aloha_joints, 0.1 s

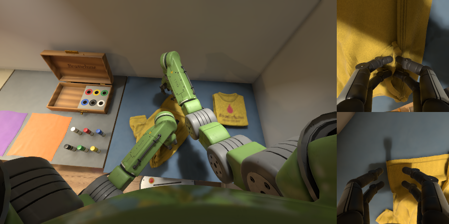R joints -15 22 24 55 135 126 -73, 578 -66 61, 0 -1 -100, -73 -68 1, 42, tips 19 -29 147, 18 29 147, -18 28 147, -18 -28 147. L joints -44 -38 62 73 41 -121 128, 304 -15 21, 0 0 -100, -73 -68 0, 4, tips 19 12 143, 18 -8 142, -18 -8 142, -18 9 142. Torso joints 733. Base. Head -6 63. Camera 96 -6 779, 45 -5 -89, -10 -100 0
[-0.766, -0.655, 1.084, 1.278, 0.720, -2.112, 2.236, 0.03, 0.019, 0.012, 0.143, 0.018, -0.008, 0.142, -0.018, -0.008, 0.142, -0.018, 0.009, 0.142, -0.262, 0.383, 0.411, 0.967, 2.357, 2.199, -1.266, 0.33, 0.019, -0.029, 0.147, 0.018, 0.029, 0.147, -0.018, 0.028, 0.147, -0.018, -0.028, 0.147, 0.733, 0.000, 0.000, 0.000, -0.100, 1.099]

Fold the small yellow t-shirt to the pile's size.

[-0.769, -0.653, 1.082, 1.276, 0.718, -2.109, 2.237, 0.00, 0.019, 0.008, 0.143, 0.018, -0.003, 0.141, -0.018, -0.003, 0.141, -0.018, 0.004, 0.141, -0.262, 0.383, 0.411, 0.967, 2.357, 2.199, -1.266, 0.33, 0.019, -0.028, 0.147, 0.018, 0.029, 0.147, -0.018, 0.029, 0.147, -0.018, -0.028, 0.147, 0.733, 0.000, 0.000, 0.000, -0.099, 1.099]
